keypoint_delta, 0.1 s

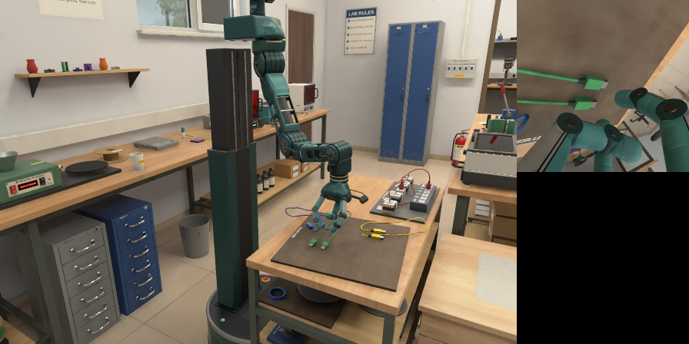R 210 521 1050, -31 83 -47, -46 -56 -69, 33, tips 0 27 112, 20 12 153, -21 12 152. Base. Camera 593, -1 30 95, 100 2 0

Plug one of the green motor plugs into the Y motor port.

R499505501499498495505503500t500500499i500500500m500501500 B500500500
